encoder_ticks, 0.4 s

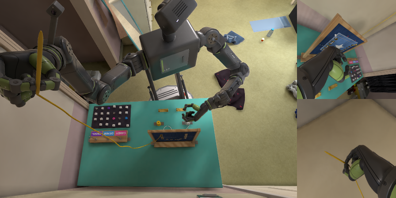R joints 126 35 -31 61 39 -53 62, 474 -352 1009, 87 47 14, 24 -67 71, 0, tips 17 37 107, 19 52 109, 6 45 63, -10 43 56, -22 42 51. L joints 34 35 -45 119 91 -47 62, 346 -53 283, -54 -83 -14, -82 49 27, 6, tips 18 -32 107, 18 -62 108, 7 -43 74, -10 -40 66, -21 -39 59. Torso joints 438. Base. Camera 636 -207 1206, -42 0 -91, 30 94 -14
3485,2445,1700,2739,2496,1448,2750,0,17,37,107,19,52,109,6,45,63,-10,43,56,-22,42,51,2437,2446,1539,3404,3078,1509,2754,6,18,-32,107,18,-62,108,7,-43,74,-10,-40,66,-21,-39,59,438,0,0,2048

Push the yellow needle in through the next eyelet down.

3341,2557,1707,2947,2620,1395,2720,0,17,48,102,22,40,99,6,45,63,-10,43,56,-22,42,51,2447,2414,1519,3401,3016,1536,2610,6,18,-32,107,18,-62,108,7,-43,74,-10,-40,65,-21,-39,58,438,0,0,2048
